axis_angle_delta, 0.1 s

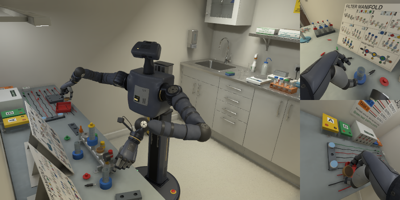R 339 -521 139, 1 0 -100, 62 -78 0, 21, tips 15 21 124, 15 69 125, 6 45 63, -10 42 56, -22 42 51. L 622 279 114, 35 -42 -84, -77 -64 0, 32, tips 15 -15 124, 15 -79 126, 7 -43 74, -10 -40 66, -21 -39 59. Base. Camera 1217 929 793, -73 -57 -38, -63 78 4

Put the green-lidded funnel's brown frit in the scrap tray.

right position: -2.0 -5.0 -0.4; rotation: -0.04 0.01 -1.00 5.2; gripper: 0.6; thumb: 0.1 1.3 -0.3; index: 0.2 -1.2 -0.3; middle: 0.0 0.0 0.0; ring: 0.0 0.0 0.0; little: 0.0 0.0 0.0
left position: 0.0 0.0 0.0; thumb: 0.0 0.0 0.0; index: 0.0 0.0 0.0; middle: 0.0 0.0 0.0; ring: 0.0 0.0 0.0; little: 0.0 0.0 0.0
base: 0.0 0.0 0.0
